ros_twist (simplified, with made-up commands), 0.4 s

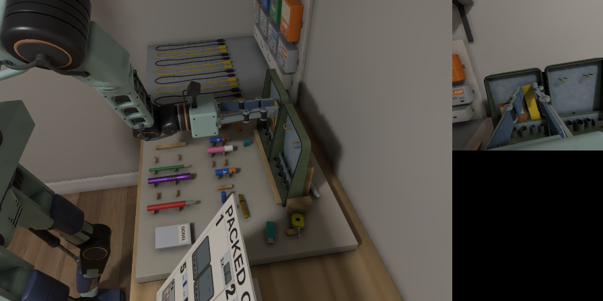R 675 44 166, 100 0 0, 0 -99 10, 25. Base. Camera 502 -567 618, 8 73 -68, 99 -15 -4

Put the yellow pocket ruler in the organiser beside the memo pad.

twist: {linear: {x: -0.001, y: -0.013, z: -0.055}, angular: {x: 0.12, y: -0.01, z: 0.00}}
gripper: {position: 0.020}
cmd_vel: {linear: {x: 0.000, y: 0.000}, angular: {z: 0.000}}
